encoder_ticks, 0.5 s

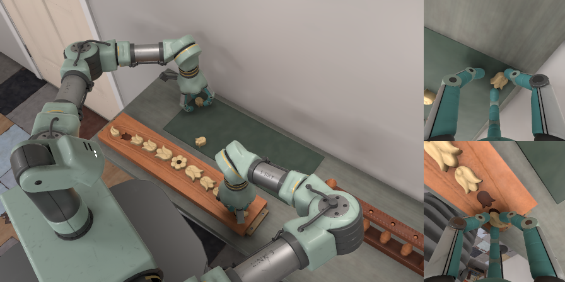R joints 94 10 -109 113 -119 85 -43, 377 13 52, 0 0 -100, 52 -85 0, 20, tips 0 -18 147, 16 9 147, -16 10 146. L joints 71 60 -79 89 -132 97 73, 514 420 25, 7 2 -100, 28 96 4, 42, tips 0 29 147, 25 -14 147, -25 -14 147. Torso joints 261. Base. Camera 67 -439 1134, 29 51 -81, 82 -57 -7
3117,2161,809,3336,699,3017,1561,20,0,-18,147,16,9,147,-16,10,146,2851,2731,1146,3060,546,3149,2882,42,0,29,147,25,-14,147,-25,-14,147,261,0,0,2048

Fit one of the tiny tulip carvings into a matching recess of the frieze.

3117,2161,809,3336,700,3017,1561,5,0,-14,144,10,5,144,-11,8,144,2876,2733,1135,3059,552,3172,2822,32,0,24,145,18,-10,145,-18,-11,145,261,0,0,2048
